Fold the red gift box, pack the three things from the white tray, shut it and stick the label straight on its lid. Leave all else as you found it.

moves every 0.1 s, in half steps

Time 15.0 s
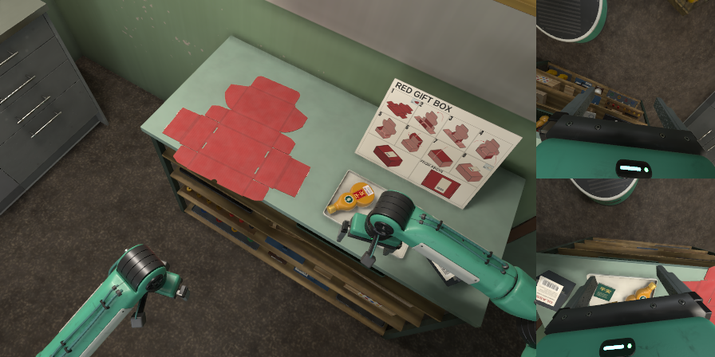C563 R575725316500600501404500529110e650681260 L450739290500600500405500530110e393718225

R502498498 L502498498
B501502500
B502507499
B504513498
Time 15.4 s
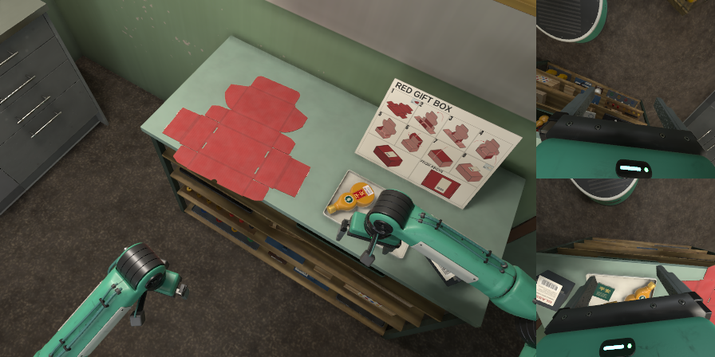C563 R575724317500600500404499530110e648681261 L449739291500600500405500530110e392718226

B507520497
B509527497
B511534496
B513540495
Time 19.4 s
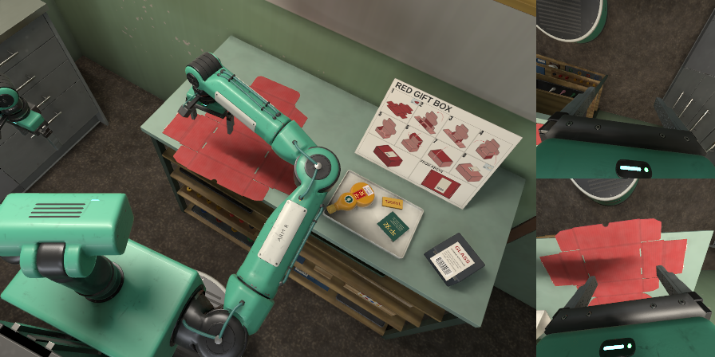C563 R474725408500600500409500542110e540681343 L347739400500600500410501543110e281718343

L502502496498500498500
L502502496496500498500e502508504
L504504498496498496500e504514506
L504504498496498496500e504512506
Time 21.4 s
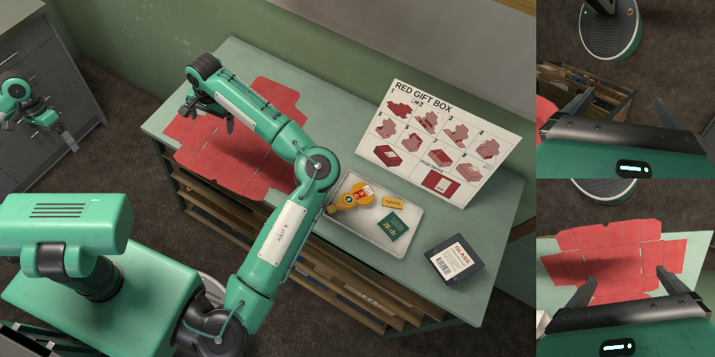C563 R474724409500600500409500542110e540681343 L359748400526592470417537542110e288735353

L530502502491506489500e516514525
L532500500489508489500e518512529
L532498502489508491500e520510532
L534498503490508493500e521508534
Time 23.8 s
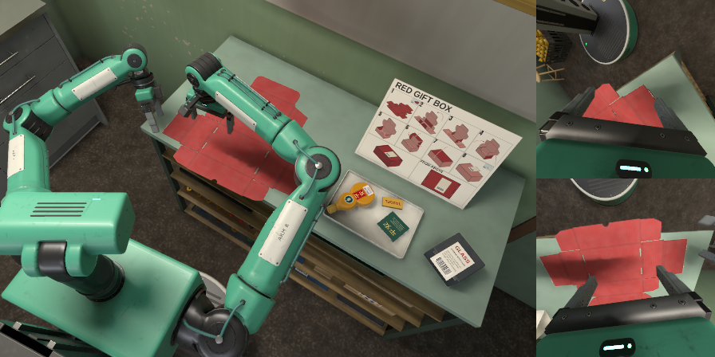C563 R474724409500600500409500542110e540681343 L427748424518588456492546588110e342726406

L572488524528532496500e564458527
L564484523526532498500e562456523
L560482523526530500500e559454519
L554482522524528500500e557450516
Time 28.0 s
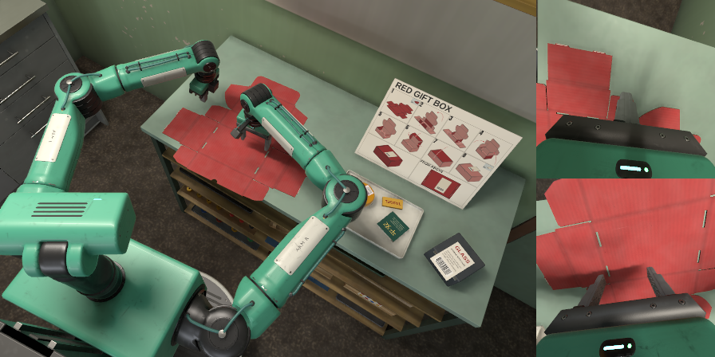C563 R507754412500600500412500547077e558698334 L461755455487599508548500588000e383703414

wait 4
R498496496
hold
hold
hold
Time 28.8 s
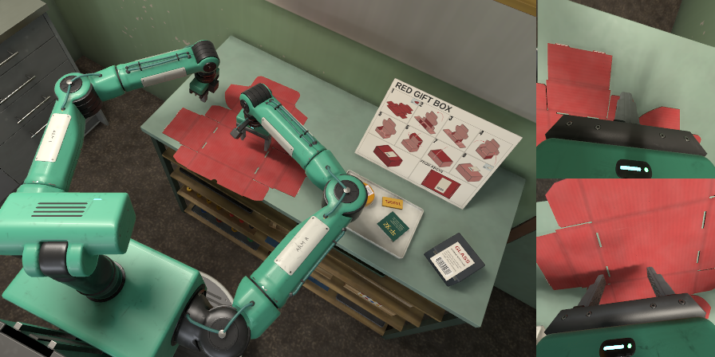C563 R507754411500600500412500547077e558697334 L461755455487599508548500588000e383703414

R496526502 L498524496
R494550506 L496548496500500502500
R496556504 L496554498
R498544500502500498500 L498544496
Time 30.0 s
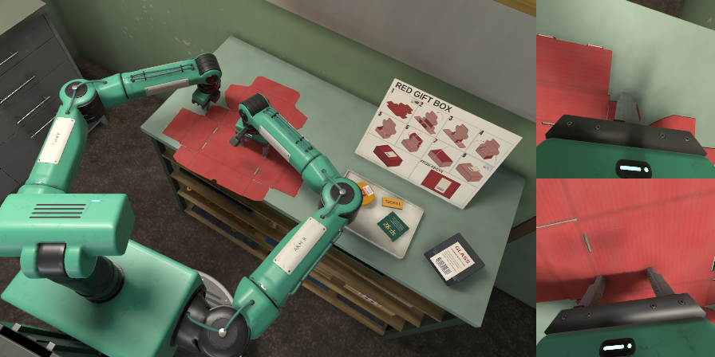C563 R506765412500600501412500547077e558704335 L462766454486599508547500588000e384709414

hold
L511496493
L511488493
L515472491496500496500e508484499
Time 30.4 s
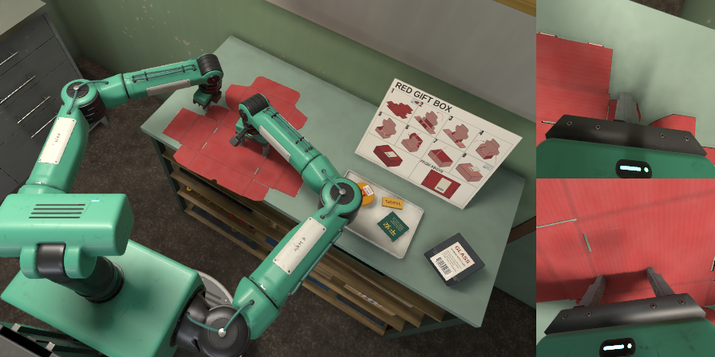C563 R506765412500600501412500548077e558704335 L462765454485599508547500588000e385709414

L521460488495500492500
L536450479493502487500
L551450470491502483500
L561466469491500483500
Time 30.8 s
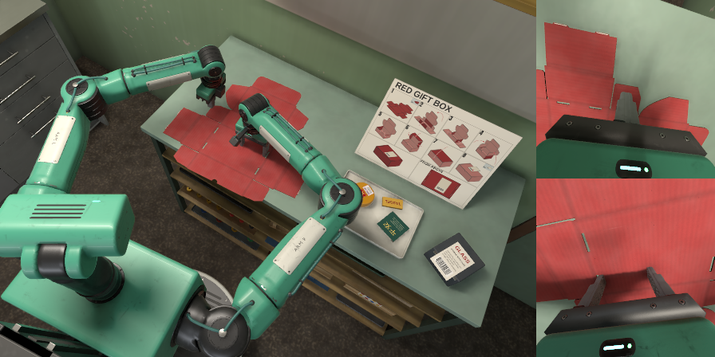C563 R506765412500600501412500548077e557704335 L469755450493600504548500588000e387705413

L569492463493500485500
L567522463495500492500
L556542470e543516491
Re498504502 L538548479e533520495
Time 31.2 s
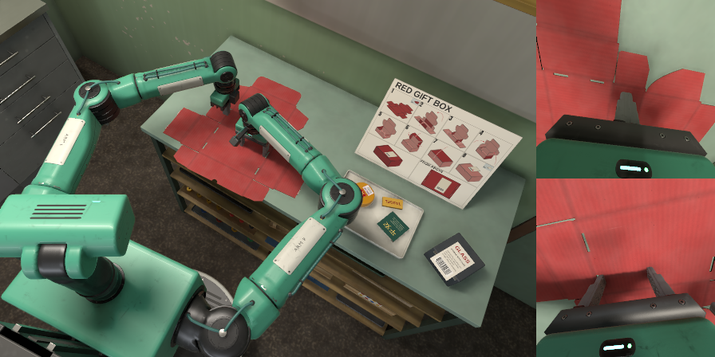C563 R506765412500600501412500548077e557704335 L483759442499600500548500588000e396708412

L519540489e516518497
L498502500502500500500e502502500
L481458511502500502500
L452440518502500504500
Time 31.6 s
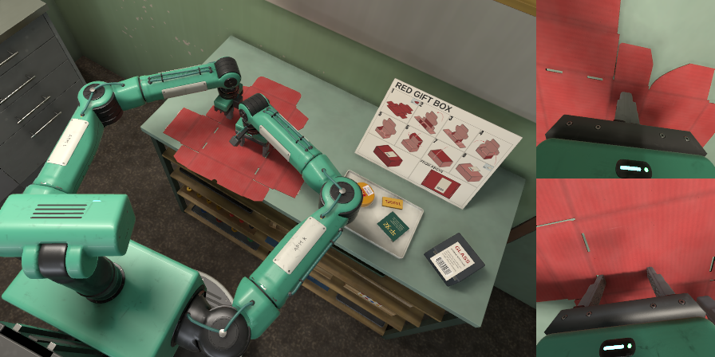C563 R506765412500600501412500548077e557703335 L483759442499600501548500588000e396708412

L427448514504500506500
L419462480502500502500
L427480436498500498500e409494507
L439492409496500498500e414500501
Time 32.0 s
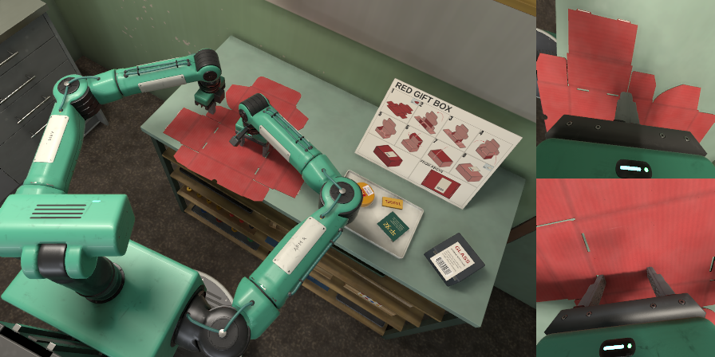C563 R506765412500600501412500548077e557703335 L468751437498600502548499588000e379705414

L454498400494500498500e434506501
L470506395492500499500e458508499
L482512392
L491520387494500504500
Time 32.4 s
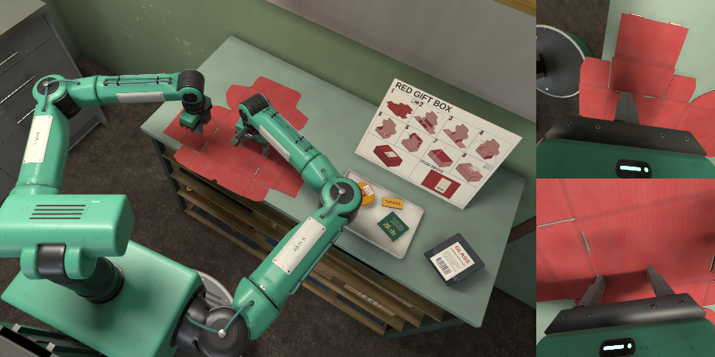C563 R506765412500600501412500548077e557703335 L460752415499600499548501588000e368706414

L497518389492500503500
L501520386492500503500
L500520392494500504500e522510502
L501524410494500504500e522510502
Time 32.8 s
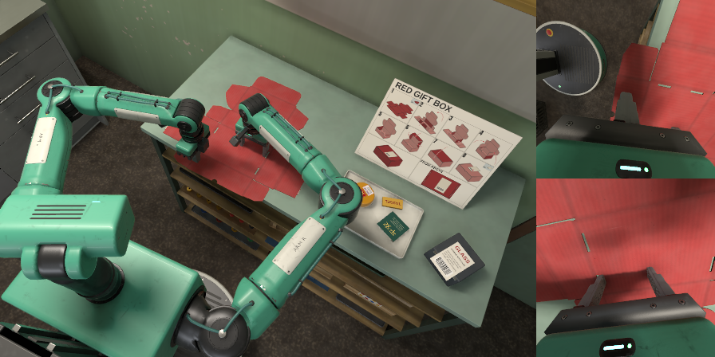C563 R506765412500600501412500548077e557703335 L459756392497600495547506588000e371708414

L501532430
L503542462
L503544492
L502530502498500500500
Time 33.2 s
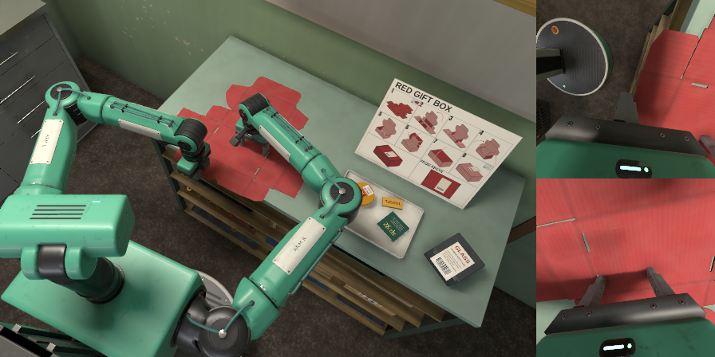C563 R506765412500600501412500548077e557703335 L459763382496600493547508588000e373713414

hold
hold
hold
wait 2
L500500504
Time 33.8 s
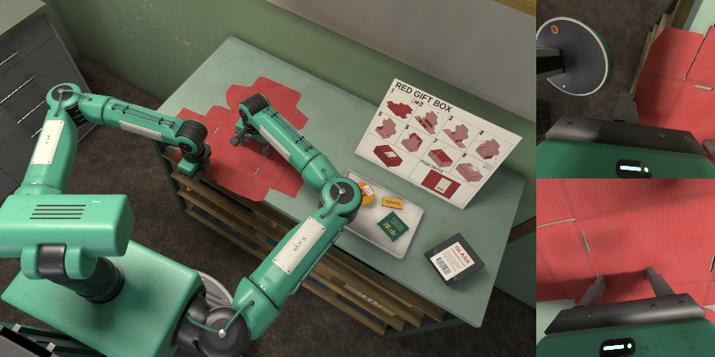C563 R506765412500600501412500548077e557703335 L459766383496600493547509588000e373714414

hold
hold
hold
L502470502
L499444512
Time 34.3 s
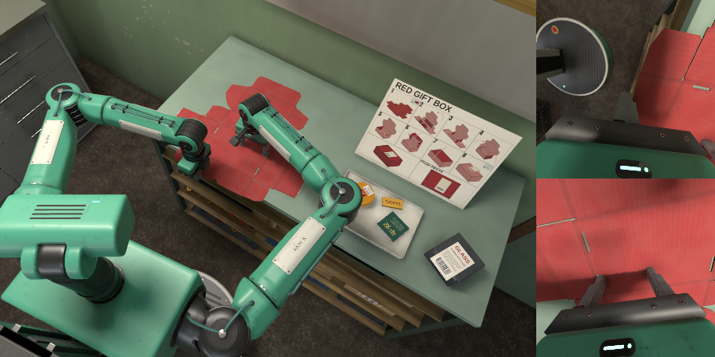C563 R506765412500600501412500548077e557703335 L459764383496600493547509588000e373713414

L494448546502500498500
L490466581504500498500
L488476599504500498500e470484498
L488484603504500498500e472488498
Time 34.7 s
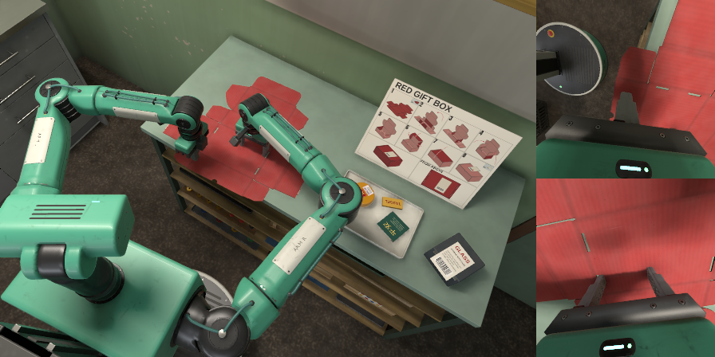C563 R506765412500600501412500548077e557703335 L458755398497600495547506588000e368708414

L488486603504500498500e478490496
L488486603506502498500
L492488602506502498500
L496490602508500501500
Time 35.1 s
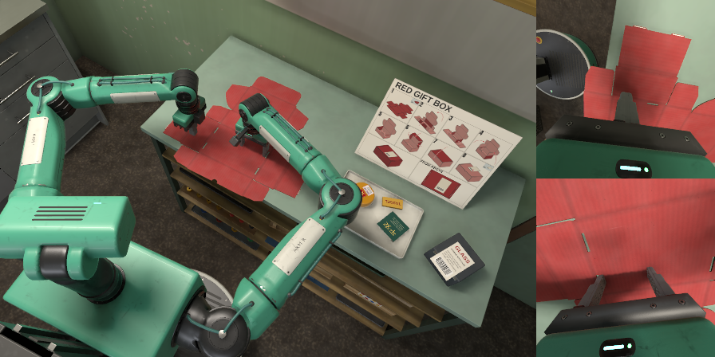C563 R506765412500600501412500548077e557704335 L455752421498600498548503587000e365706413

L502502602508500505500
L512512601510500507500e544492505
L520522600509500511500
L525528590509500515500
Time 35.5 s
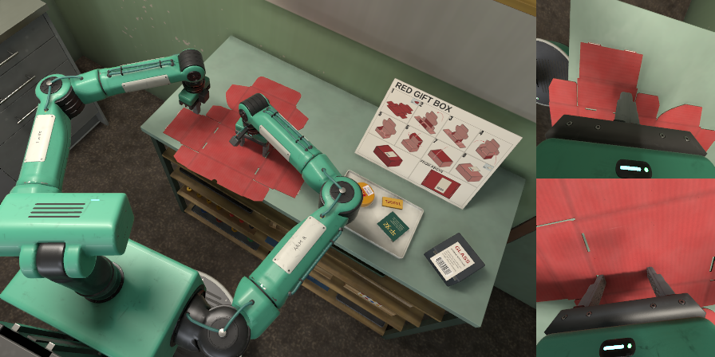C563 R506765412500600501412500548077e557702335 L457753443493600503548501588000e373705414

L524538572509500513500
L522540550507500509500
L514546525506500504500
L510544505
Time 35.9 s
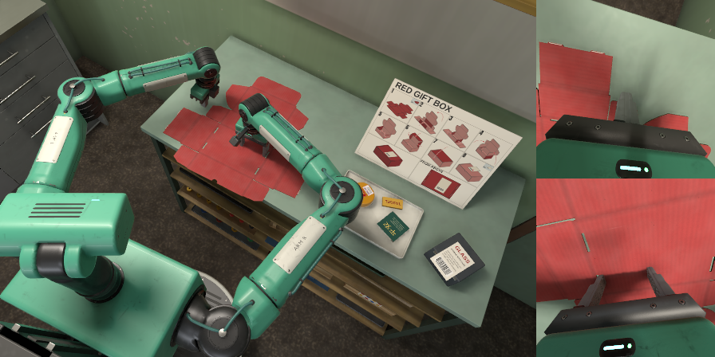C563 R506765412500600501412500548077e557702335 L461762455486599507548500588000e384708414

L504528498
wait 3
L502504498
L502506498
hold
hold
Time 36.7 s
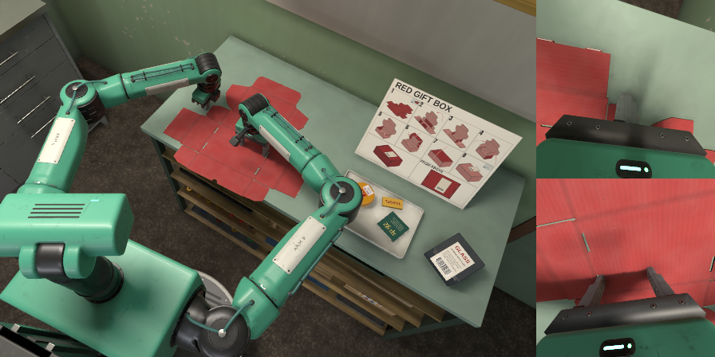C563 R506765412500600501412500548077e557702335 L462766455486599508548500588000e384710414

R504522496 L513506493
R506522496498502500500 L521506488
L521506488
L515504491
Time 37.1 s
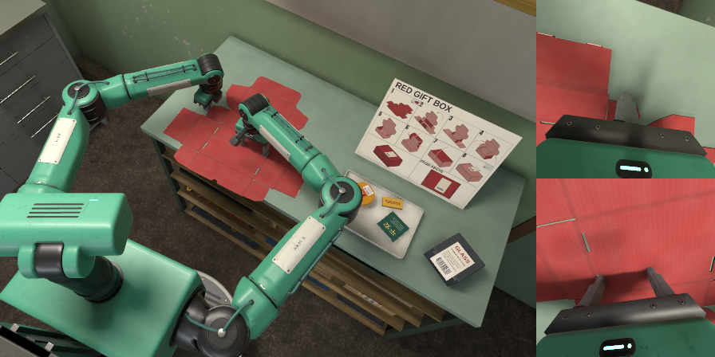C563 R506765412500600501412500548077e557703335 L463765454486599508548500588000e386710413

L510500495
R504522496 L510492495e506492500
L513478491496502496500
L519462487495502492500
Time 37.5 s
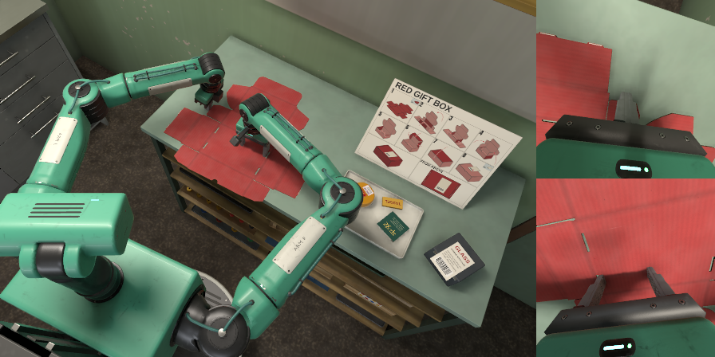C563 R506765412500600501412500548077e558703335 L464764454486599508548500588000e386708413

L534452479493500487500
L549450470491500485500
L559468466491500485500
Re498512502 L567494463493500487500e541504495
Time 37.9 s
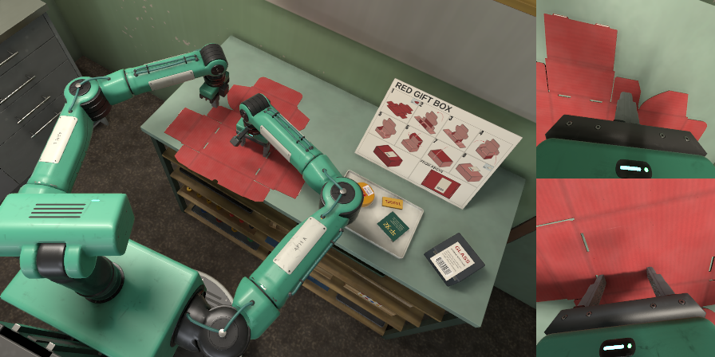C563 R506765412500600501412500548077e558703335 L472755449494600503548500588000e390706413

L567522463497500492500e547514494
L557540468498500496500e543524493
L538550479e533524495
L519542489
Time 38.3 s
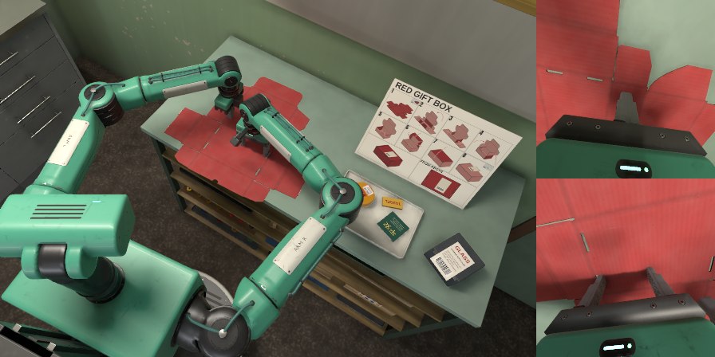C563 R506765412500600501412500548077e558703335 L485762442499600500548500588000e398710412

L500500500
L481458509502500502500
L450442518504500506500
L427448514504500506500
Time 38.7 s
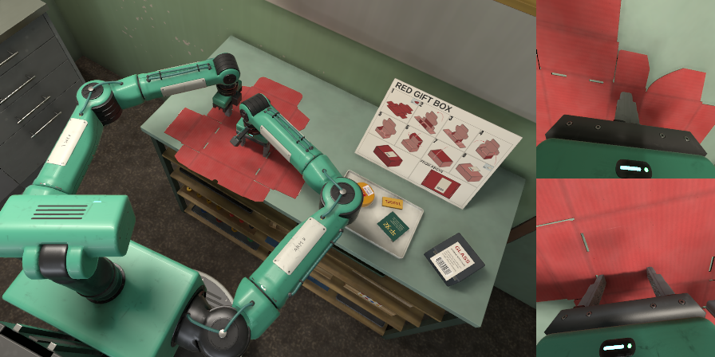C563 R506765412500600501412500548077e558703335 L483758443498600501548500588000e395707412

L421464480500500502500
L427480436498500498500e411496509
Re498512502 L439492411496500496500e415498505
L451498402494500496500
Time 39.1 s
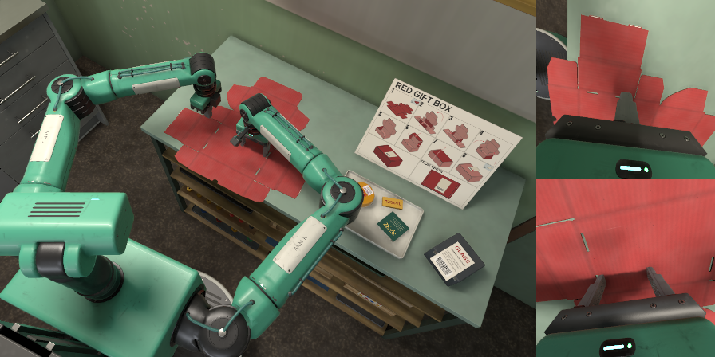C563 R506765412500600501412500548077e558702335 L465751433499600502548499588000e376705414

L468510395494500500500
L482512390494500502500
L493518387492500503500
L495520387492500503500e504512500
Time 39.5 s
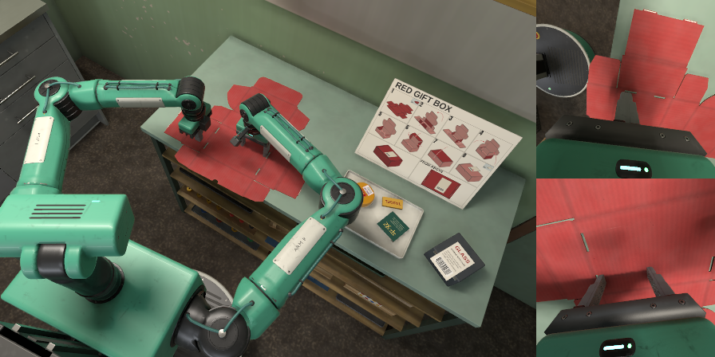C563 R506765412500600501412500548077e558703335 L460753413499600499548502588000e369708414

L499520390494500504500e512508501
L499520390494500504500e522510502
L499526408494500504500e520514502
L501532432494500504500
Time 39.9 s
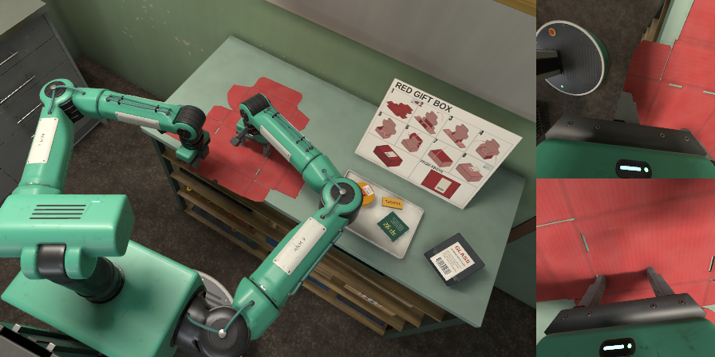C563 R506765412500600501412500548077e558703335 L459758388496600494548507587000e372710414

L503540464
L503544490
L502530502
hold
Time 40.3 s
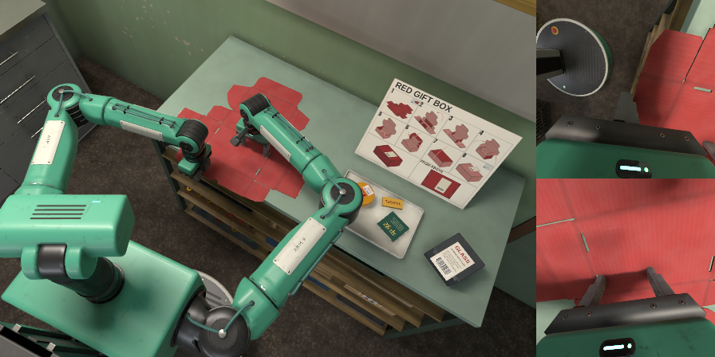C563 R506765412500600501412500548077e558703335 L460766383495600492548509587000e373714414

L502500500
hold
L500496500
L500470502
L499446512
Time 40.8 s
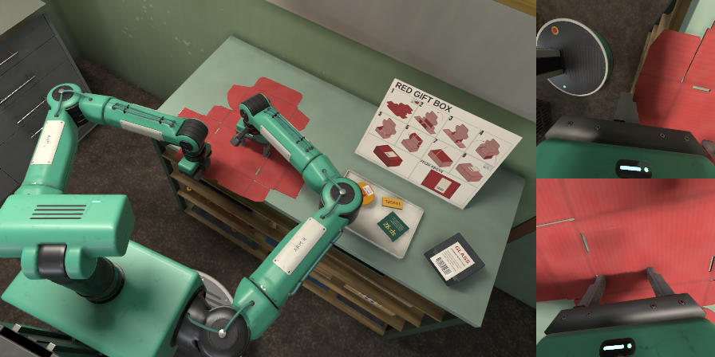C563 R506765412500600501412500548077e558703335 L460764384495600492548509587000e374713414

L496448546502500498500
L492466582504500498500
L488478599504500498500
L488484603504502498500e472488498
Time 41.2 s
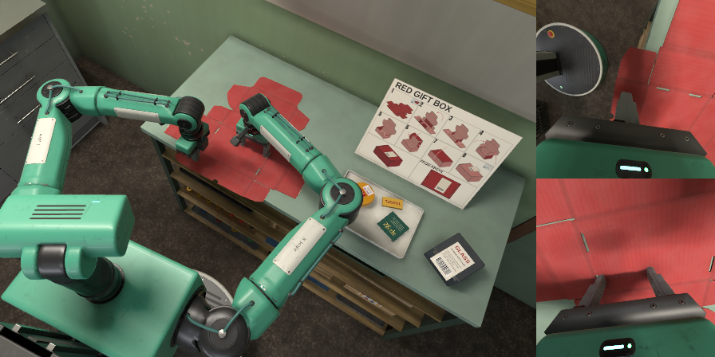C563 R506765412500600501412500548077e558703335 L459756396497600494548507587000e369709414

L490484604506502496500e476490498
Re498508502 L490486602506500496500e486490499
L492490602506500498500
L496492602506500500500
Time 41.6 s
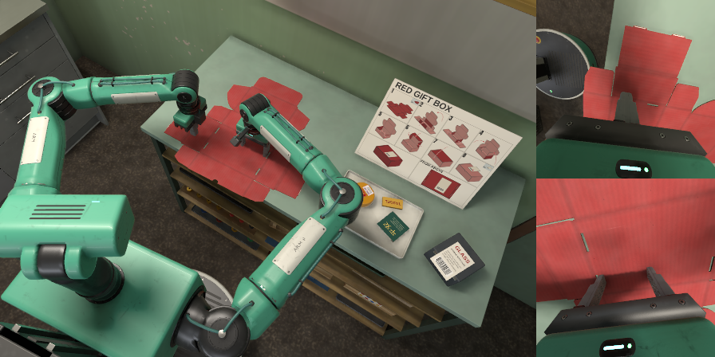C563 R506765412500600501412500548077e558703335 L456753421499600498549502587000e365707413

L504500601508500505500
L512512601509500509500
L522520600511500513500e566494503
L527526590511500515500e578496502
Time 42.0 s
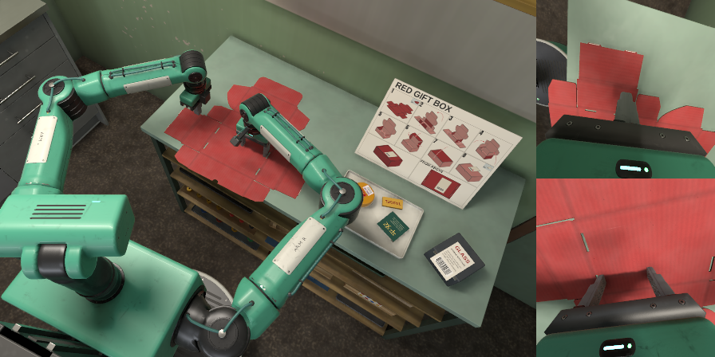C563 R506765412500600501412500548077e558702335 L458754443493600503549501587000e374706414

Re500516502 L526534572509500513500e568504497
L520542548505500508500
L514544525
L510542505
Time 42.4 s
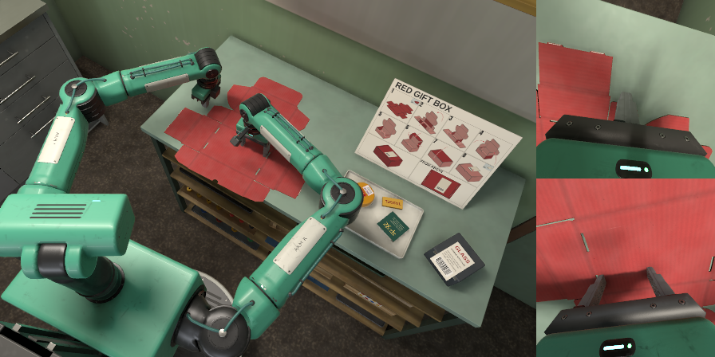C563 R506765412500600501412500548077e558703335 L462763455486599507549501587000e385708414

L504528496
L502510498502500500500
L502506498
hold
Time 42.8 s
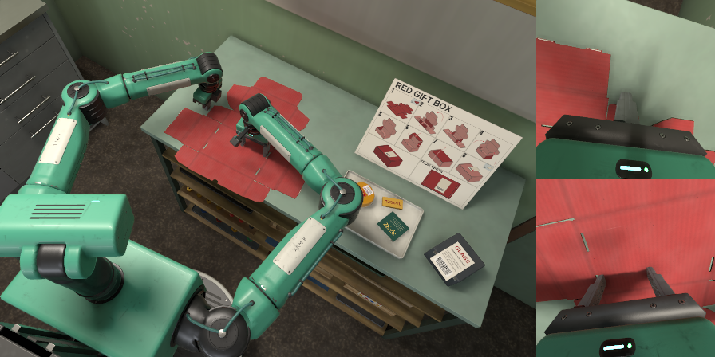C563 R506765412500600501412500548077e558703335 L463766455486599508549500587000e385710414

L504506498
R504522496 L513506493
R506522494 L521506488
R506522494500502500500 L521506488
R506522494 L517504489
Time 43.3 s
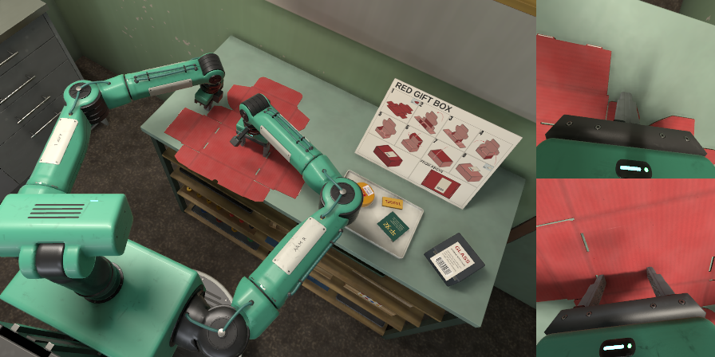C563 R506765412500600501412500548077e558703335 L464766454485599508548500588000e387710413

L513500493
R506522494498502500500 L511492493
L513478491498502496500
L519462487497502492500
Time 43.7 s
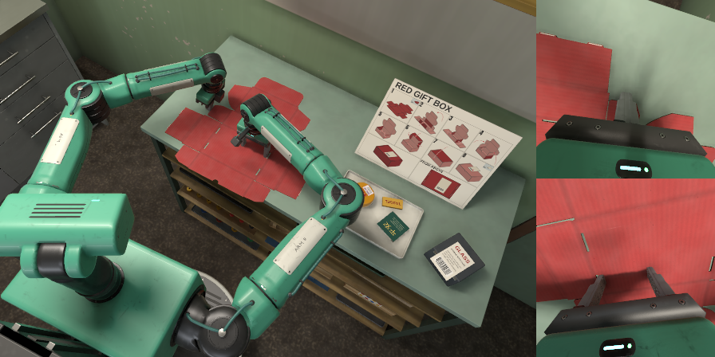C563 R507765412500600501413500549077e558703334 L465765454486599508549500587000e387709413

L532452478493500487500
L549450470491500485500e522484498
L559468466491500485500e532490497
L567492463491500487500e539504493
